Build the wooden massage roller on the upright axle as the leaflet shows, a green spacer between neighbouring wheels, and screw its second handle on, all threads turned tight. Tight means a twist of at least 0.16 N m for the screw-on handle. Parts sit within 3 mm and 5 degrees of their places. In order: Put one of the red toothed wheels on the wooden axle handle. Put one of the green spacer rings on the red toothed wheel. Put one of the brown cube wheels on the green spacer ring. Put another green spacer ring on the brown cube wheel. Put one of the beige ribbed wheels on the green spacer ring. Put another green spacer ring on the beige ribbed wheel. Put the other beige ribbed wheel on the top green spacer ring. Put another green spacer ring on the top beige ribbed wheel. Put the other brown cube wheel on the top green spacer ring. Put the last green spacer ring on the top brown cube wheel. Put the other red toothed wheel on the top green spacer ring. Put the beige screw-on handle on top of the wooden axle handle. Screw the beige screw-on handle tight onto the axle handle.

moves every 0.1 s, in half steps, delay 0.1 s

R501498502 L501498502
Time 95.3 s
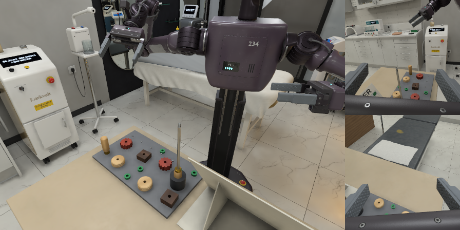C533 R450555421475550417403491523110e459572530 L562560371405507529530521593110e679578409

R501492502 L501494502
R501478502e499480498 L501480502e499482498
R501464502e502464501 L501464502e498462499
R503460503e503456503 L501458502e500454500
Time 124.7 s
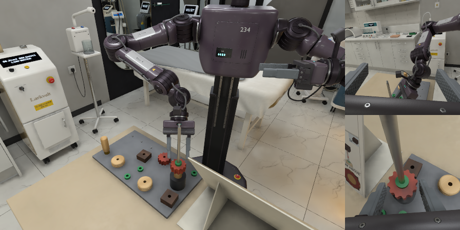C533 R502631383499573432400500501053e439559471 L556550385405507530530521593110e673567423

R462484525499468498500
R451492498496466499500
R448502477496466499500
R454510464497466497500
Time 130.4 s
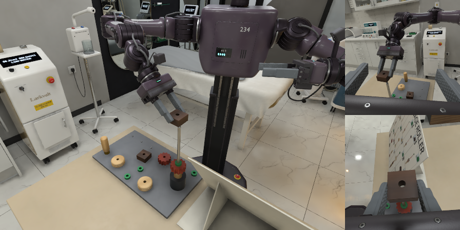C533 R501586379557567452436500424045e434540483 L556550385405507530530521593110e673567423

hold
R501498504
hold
hold
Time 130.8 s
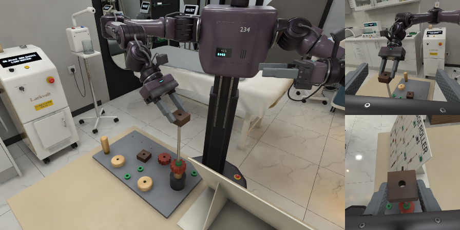C533 R502587379557567452436500423045e434541483 L556550385405507530530521593110e673567423

hold
R501504502
R501510502e501492496
R501518502e502498494
R500520500
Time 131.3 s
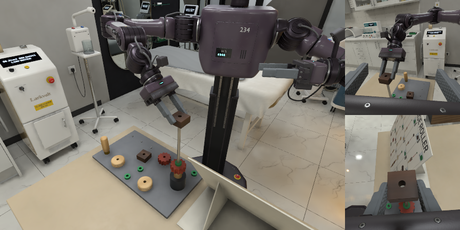C533 R502588379557567452436500423045e434540484 L556551385405507530530521593110e673568423

R499530502
R501536502
R501550502
R501562502
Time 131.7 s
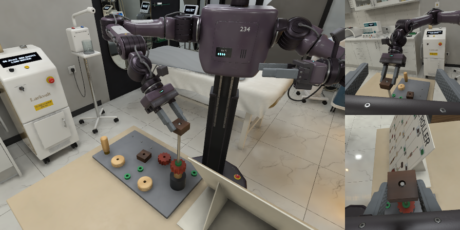C533 R503596379557567452436500423045e434542483 L556551385405507530530521593110e673567423

R499574502
R499580502
R499582504
R501580504
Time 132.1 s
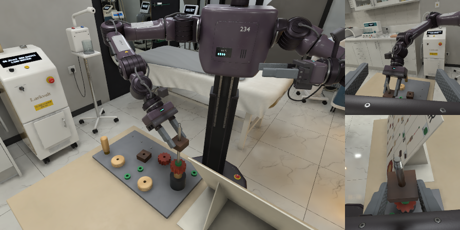C533 R502613379557567452436500423045e435547481 L556550385405507530530521593110e673567423

R501568502e506518479
R499552502e505510481
R499536502
R501524504500500500512
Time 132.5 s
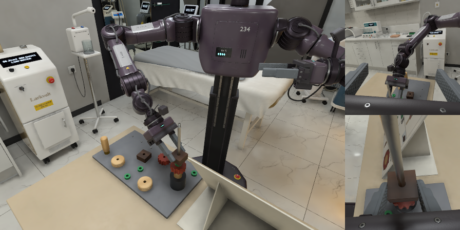C533 R502628379557567452436500423045e436550478 L556550385405507530530521593110e673567423

R501512502
hold
hold
hold
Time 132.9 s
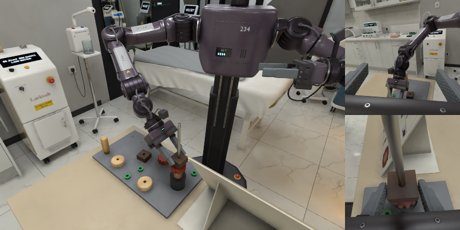C533 R502630379557567452436500423056e436552477 L556550385405507530530521593110e673567423

hold
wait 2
R485492515500502500500
R467484530501506502481
R451478540503514503500
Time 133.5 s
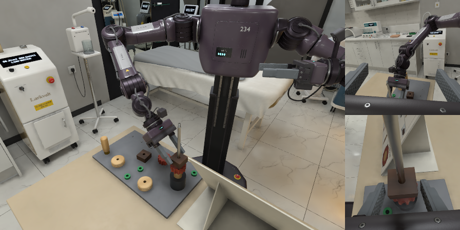C533 R500629381556567452435500424057e435551479 L556551385405507530530521593110e673567423

R441476546506524502500
R434476550508530502500
R431478553509532505500
R429482553509532505500
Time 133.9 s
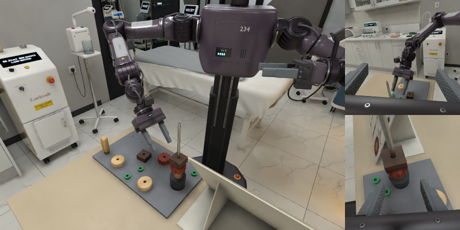C533 R486624391545571445421502438057e433548495 L556550385405507530530521593110e673567423

R425488552509532505500
R424506547509532505500
R429528538509534505500
R448552514509534505500
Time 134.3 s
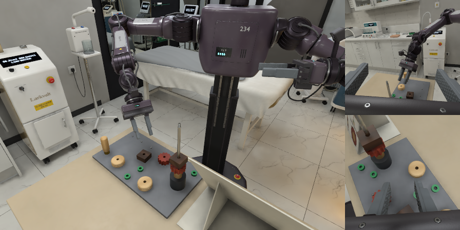C533 R470624402528576441408503460038e435545512 L556550385405507530530521593110e673567423

R469574493509532505500
R490584478509532505500
R502582471509532505500
R508570473507528504500e496524418
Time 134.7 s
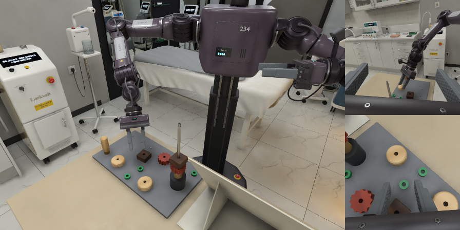C533 R463640400510581442401502485038e434547506 L556551385405507530530521593110e673567422

R508556479505524504500
R504538485503516503500
R504530493
R503514497500502500500
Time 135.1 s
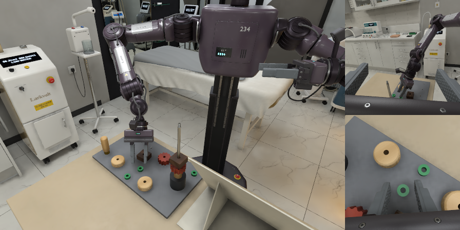C533 R464652395500583444400500500038e434552492 L556550385405507530530521593110e673567423

hold
R500498500
hold
R501500502
R501512502
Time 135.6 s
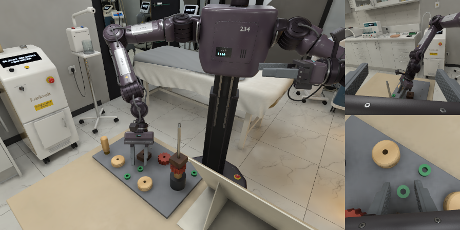C533 R464653395500583444400500500038e434553490 L556550385405507530530521593110e673567423

R501524502
R501526502
R502522501500500500462
R499514502
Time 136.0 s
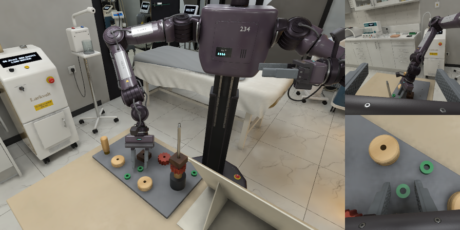C533 R465658395500583444400500500038e434554488 L556550385405507530530521593110e673567423

R499506502
hold
hold
hold
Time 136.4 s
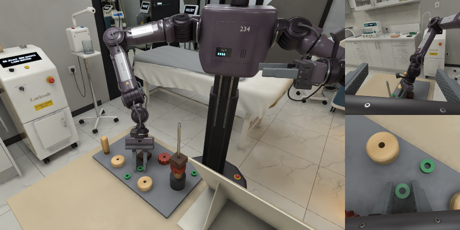C533 R464660395500583444400500500022e435555487 L556550385405507530530521593110e673567423

hold
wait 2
R503478503
R504452501
R508430502
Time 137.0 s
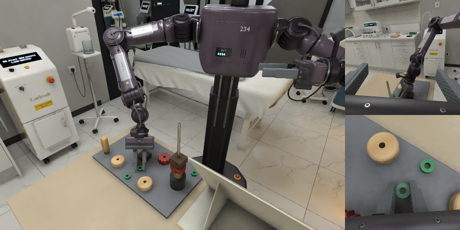C533 R465658395500583444400500500021e434555488 L556551385405507530530521593110e673567423

R512416501
R519408499500502500500
R523406498
R528404497
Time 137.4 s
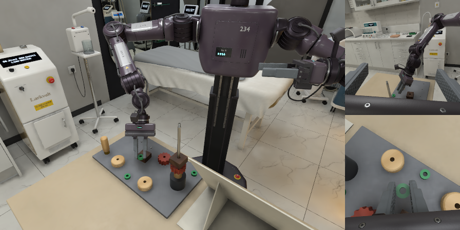C533 R467641395500583444400500501021e433550494 L556550385405507530530521593110e673567423

R530404496500502500500
R535406495
R539408494502502501500e500476465
R541410493e502472455 Le497504497
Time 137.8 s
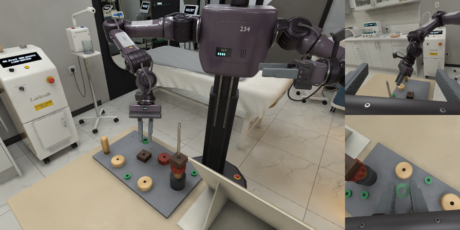C533 R474620394499583444400500502021e433546494 L556550385405507530530521593110e673567423

R546410490500502500500
R550414485
R554418480502502501500
R560426471
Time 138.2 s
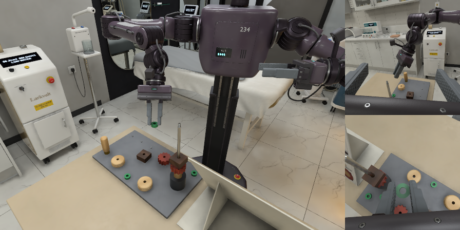C533 R483600391498583444400500504021e434540484 L556550385405507530530521593110e673567422

R567438463500502500500e533440414
R563462460e538434425
R551482460e536456438
R536498469e528480452
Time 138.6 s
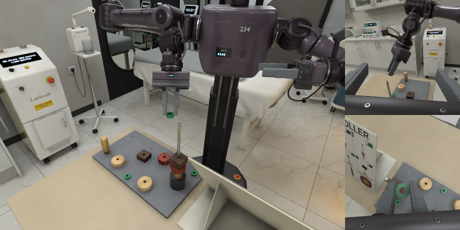C533 R497587383497583444400500505021e441528466 L556550385405507530530521593110e673567423

R522504479
R508504492
R502502501
hold
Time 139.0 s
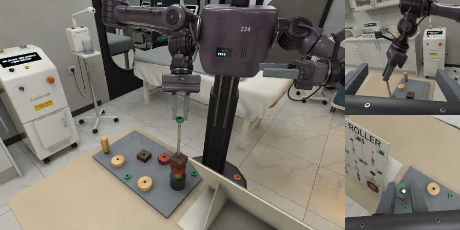C533 R502587377497583444400500505021e445525459 L556551385405507530530521593110e673567423

hold
hold
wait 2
R497498503
hold
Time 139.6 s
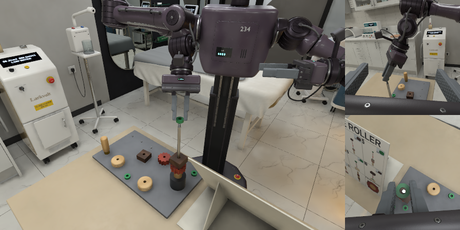C533 R502588377497583444400500505021e445525459 L556551385405507530530521593110e673567423

hold
hold
R501504502
R501510504
R499518504
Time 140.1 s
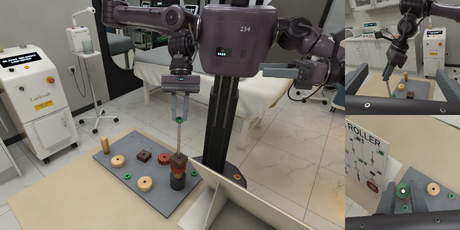C533 R502588377497583444400500505021e445526459 L556550385405507530530521593110e673567423

R499522502
R499530502
R499542504
R499556502
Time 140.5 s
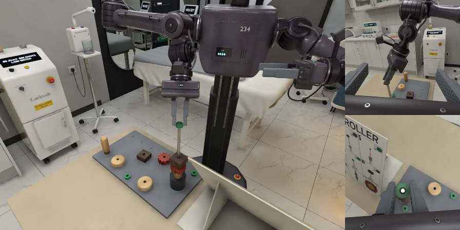C533 R502593377497583444400500505021e444528459 L556550385405507530530521593110e673567423

R501570502
R501582502
R499588504e501536490
R499578504
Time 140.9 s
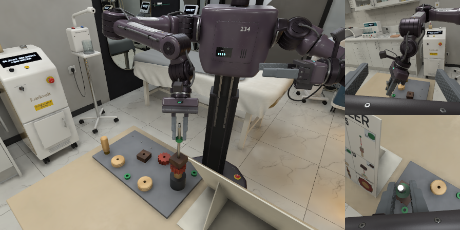C533 R502609377497583445400500505021e444535457 L556550385405507530530521593110e673567423

R499558502
R499540504
R501526504500500500514
R499514502
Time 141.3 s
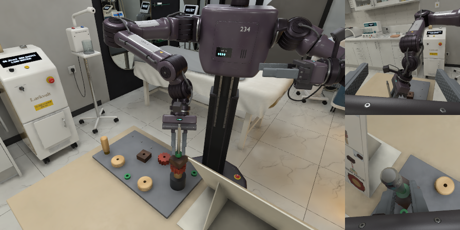C533 R502623377497583444400500505021e444541456 L556550385405507530530521593110e673567423

hold
hold
hold
hold
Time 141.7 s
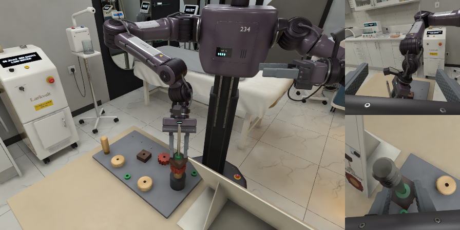C533 R502625377497583445400500505035e444542456 L556550385405507530530521593110e673567423

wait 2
R499494525500500500534
R496490551
R484496570498502499500
R469508579498504499500
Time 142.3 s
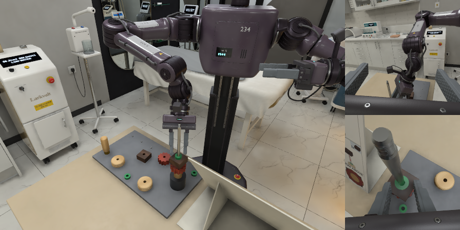C533 R502624383497583445400500505039e442542459 L556551384405507530530521593110e673567423

R447530562500506500500
R429548532500508500500e476516570
R425560493498508499500e490514543
R427560463498508499500
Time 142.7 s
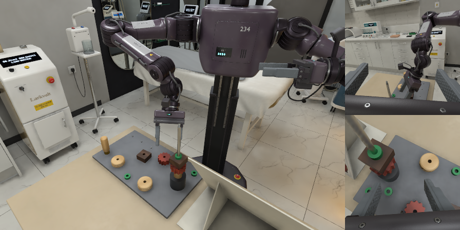C533 R491630395495583444400500510069e436545475 L556550385405507530530521593110e673567423

R435560444498510499500
R445558437498510501500
R458552442498508501500
R472544453498506499500
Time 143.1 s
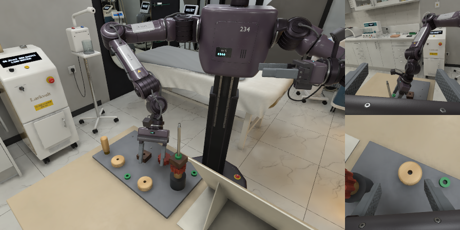C533 R476644384490582444401500517069e437549473 L556551385405507530530521593110e673567423

R484534468
R492526483
R498512493
hold
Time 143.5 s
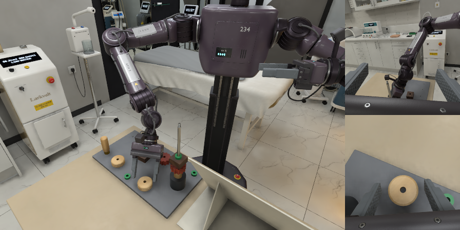C533 R471653376489582443402500519069e439553467 L556550385405507530530521593110e673567423

hold
hold
R499500502
R499502502
R499510502
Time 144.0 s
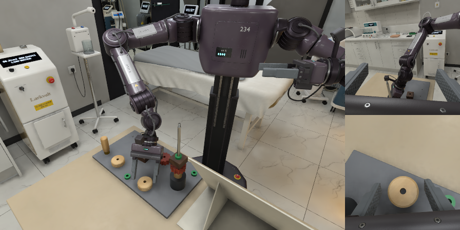C533 R471653376489582443402500519069e440553466 L556550385405507530530521593110e673567423

R501520502
R501524502
R499522502500502500460
R499514502500502500460e509504484
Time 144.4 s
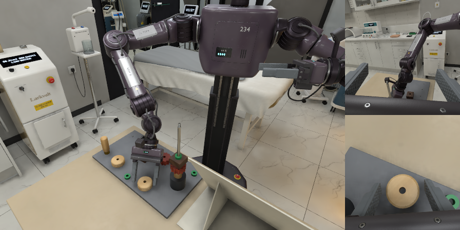C533 R471657376489582443402500519069e440555465 L556550385405507530530521593110e673567423

R501506502500500500460
R502498501500500500460
R499500502500500500460
R499500502498500499490
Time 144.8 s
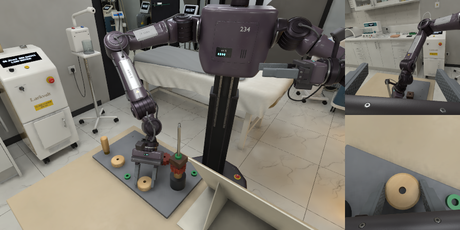C533 R471659376488582444402500520053e441555463 L556550385405507530530521593110e673567423

R499500502500500500490
R499500502500500500490
hold
hold
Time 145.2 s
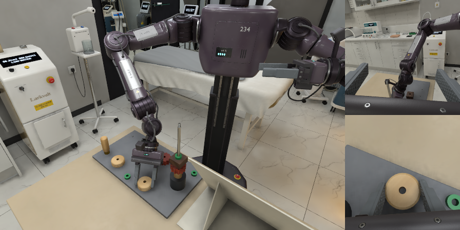C533 R471659375489582443402500520053e441555464 L556550385405507530530521593110e673567423

hold
R493478509
R487452517
R479428521500498500500
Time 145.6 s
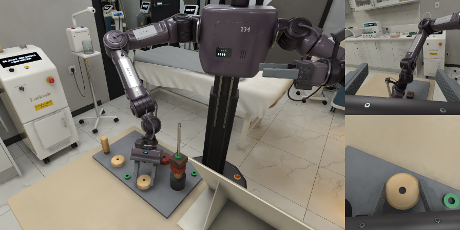C533 R470656377489582443402500520053e440554465 L556551385405507530530521593110e673567423

R472414525500496500500
R470402525500496500500
R474398526500496500500
R483394522500494500500
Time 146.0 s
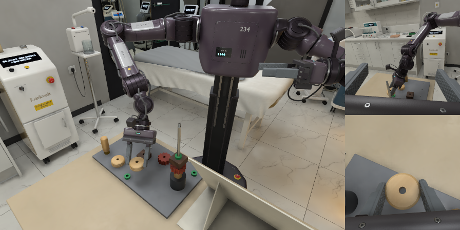C533 R464637382490581443402500517053e435547478 L556550385405507530530521593110e673567423

R493392519502494501500
R506392516502496501500e499472525
R521392512500496500500e500470508
R537396508499494502500
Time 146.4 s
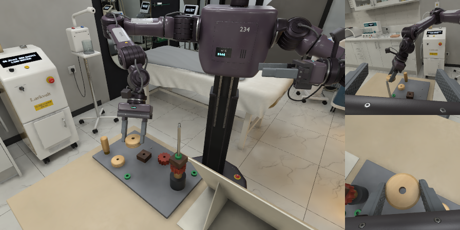C533 R464613386492582443401500513053e433541490 L556550385405507530530521593110e673567423

R553404503
R569414497502496501500
R582424490502494501500
R592440482500494500500
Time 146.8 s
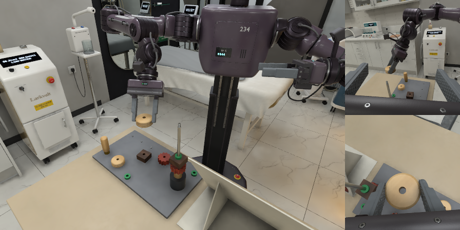C533 R476593386494582442400500510053e434535486 L556550385405507530530521593110e673567423

R596456477500496500500e530454415
R588476475500496500500e536458419
R574492475500496500500
R551502481
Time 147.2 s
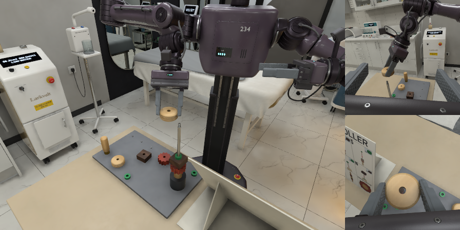C533 R496586380496582443400499506053e441525468 L556550385405507530530521593110e673567423

R530506488
R514504496
R504500501
hold
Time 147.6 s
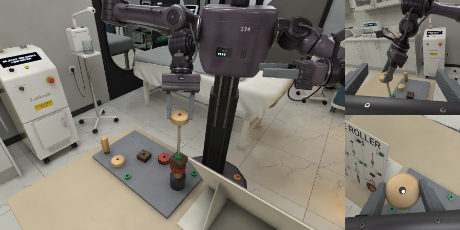C533 R502587377496582443400500506053e445524460 L556550385405507530530521593110e673567423

hold
R499504502
R499512502
R499518502
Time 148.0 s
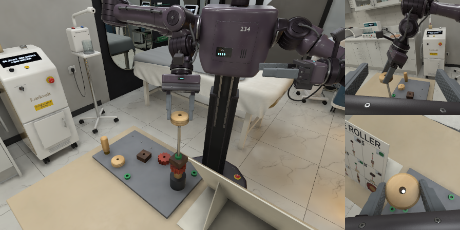C533 R502588377497582443400500506053e445524460 L556550385405507530530521593110e673567423

R499522504
R499528504
R499538502
R499552502
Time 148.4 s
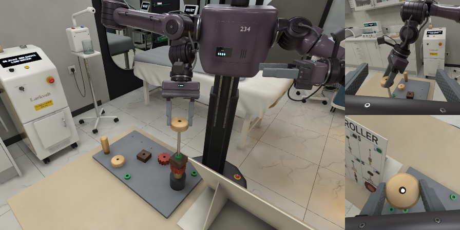C533 R502594377497582443400500506053e445526459 L556550385405507530530521593110e673567423

R501564502e501526490
R499576502e501528490
R499582502
R499572504
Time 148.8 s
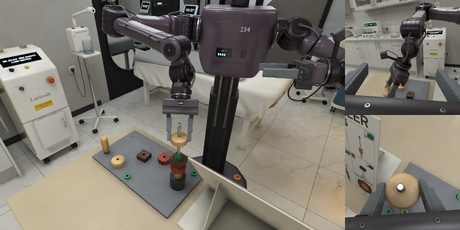C533 R502609377496582443400500506053e445532457 L556550385405507530530521593110e673567423

R499556504
R501538504
R501524504500500500513
R499512502
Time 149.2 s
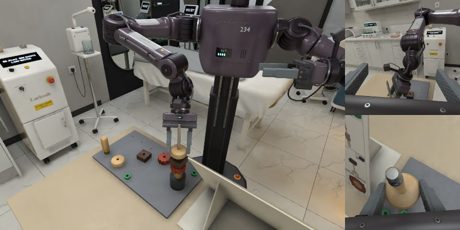C533 R502621377497582443400500506053e444538456 L556550385405507530530521593110e673567423

R499504502
hold
hold
hold
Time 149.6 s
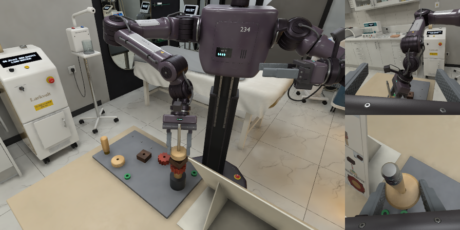C533 R502622377496582443400500506053e445539456 L556550385405507530530521593110e673567423

hold
hold
hold
R502492521
R503488542498498499472
